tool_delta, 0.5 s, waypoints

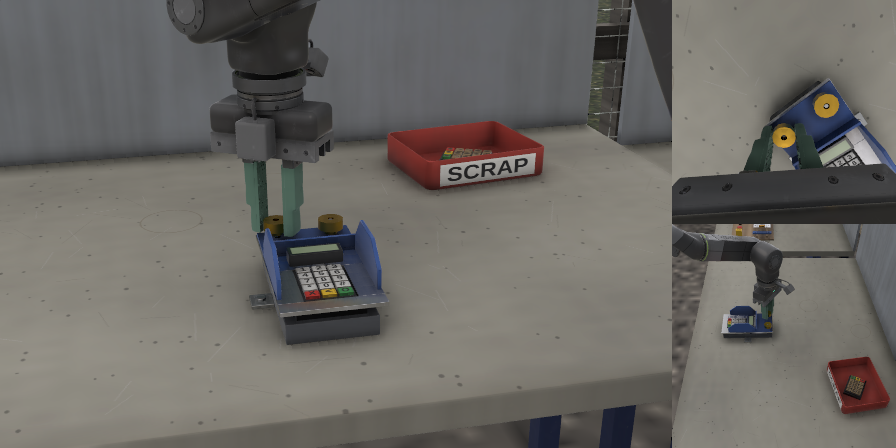R -66 335 830, 0 100 0, 93 0 -37, 25. Base. Camera 390, -1 38 93, 100 1 0

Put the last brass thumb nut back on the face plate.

R500500501500500628475 B500500500
